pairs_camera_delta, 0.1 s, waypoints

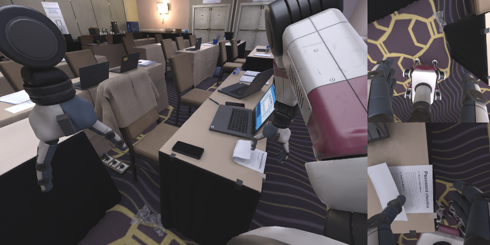R 364 128 654, -2 83 56, 87 29 -39, 92, tips 0 -55 145, 23 55 147, 0 54 147, -23 55 147. L -213 81 331, 0 83 55, 80 -33 50, 126, tips 0 76 145, 23 -74 147, 0 -74 147, -23 -74 147. Camera 520, 0 -83 -55

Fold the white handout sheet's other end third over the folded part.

R: position x=-9 y=-2 z=-6 rotation rx=+1.6 ry=-0.6 rz=+2.6 grip=-8 thumb thumb_x=+0 thumb_y=+4 thumb_z=+0 index index_x=+0 index_y=-4 index_z=+0 middle middle_x=+0 middle_y=-3 middle_z=+0 ring ring_x=+0 ring_y=-3 ring_z=+0 | L: position x=+0 y=+0 z=-1
